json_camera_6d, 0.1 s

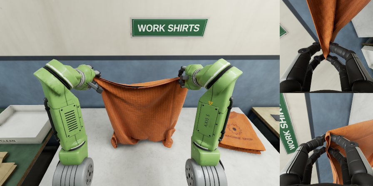R 199 -72 579, -1 -13 99, 1 99 13, 0, tips 19 -2 147, 18 12 147, -18 7 148, -18 -7 148. L -210 -71 577, 0 -14 99, -57 81 11, 0, tips 20 4 146, 18 -5 147, -18 -7 148, -18 3 146. Base. Head 0 37. Camera 847, 0 -79 -61
{"right": {"position": [0.199, -0.072, 0.579], "rotation": [1.000, -0.015, 0.012, 0.013, 0.991, 0.130], "gripper": 0.000, "thumb": [0.019, -0.002, 0.147], "index": [0.018, 0.012, 0.147], "middle": [-0.018, 0.007, 0.148], "ring": [-0.018, -0.007, 0.148]}, "left": {"position": [-0.210, -0.071, 0.577], "rotation": [0.820, 0.567, 0.080, -0.572, 0.813, 0.110], "gripper": 0.000, "thumb": [0.020, 0.004, 0.146], "index": [0.018, -0.005, 0.147], "middle": [-0.018, -0.007, 0.148], "ring": [-0.018, 0.003, 0.146]}, "base": [0.000, 0.000, 0.000], "head": [-0.001, 0.650]}

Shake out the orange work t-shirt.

{"right": {"position": [0.200, -0.036, 0.574], "rotation": [1.000, -0.013, 0.014, 0.012, 0.996, 0.092], "gripper": 0.000, "thumb": [0.019, 0.031, 0.123], "index": [0.018, -0.035, 0.112], "middle": [-0.018, -0.038, 0.110], "ring": [-0.018, 0.038, 0.110]}, "left": {"position": [-0.211, -0.035, 0.571], "rotation": [0.821, 0.569, 0.056, -0.571, 0.817, 0.073], "gripper": 0.000, "thumb": [0.019, -0.028, 0.124], "index": [0.018, 0.040, 0.111], "middle": [-0.018, 0.040, 0.110], "ring": [-0.018, -0.040, 0.111]}, "base": [0.000, 0.000, 0.000], "head": [-0.001, 0.649]}
